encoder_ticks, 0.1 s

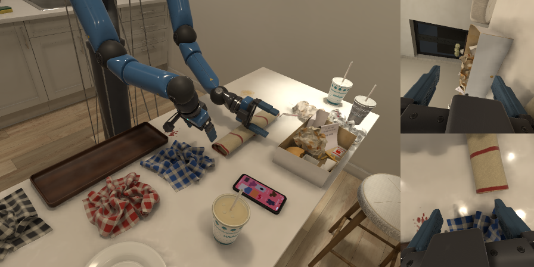R joints -2 29 70 30 -96 -84, 607 -90 1012, 0 49 -87, 100 -1 0, 94. L joints -15 23 49 -115 -25 30, 750 122 1019, 99 12 -11, -11 -1 -99, 94. Torso joints 832. Base. Camera 1044 -642 1560, -49 61 -63, 73 68 9
2028,2375,2842,2384,952,1093,94,1876,2309,2609,739,1769,2387,94,832,0,0,2048

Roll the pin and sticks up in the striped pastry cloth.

2013,2373,2864,2367,946,1110,94,1875,2289,2680,886,1784,2234,94,832,0,0,2048
